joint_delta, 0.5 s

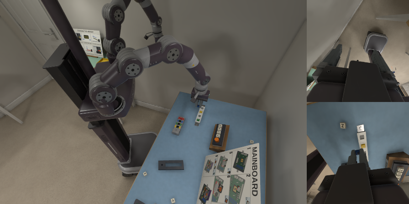R joints -15 60 14 73 1 32 -46, 525 -61 74, 1 1 -100, 87 -49 1, 13. L joints 42 20 28 103 0 29 -42, 328 428 207, 0 0 -100, 0 -100 0, 94. Torso joints 847. Base. Camera 303 -645 805, -6 67 -74, 99 -5 -13

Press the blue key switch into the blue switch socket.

R540341613742501309453487 L500499507495500500500500 T501 B500500500
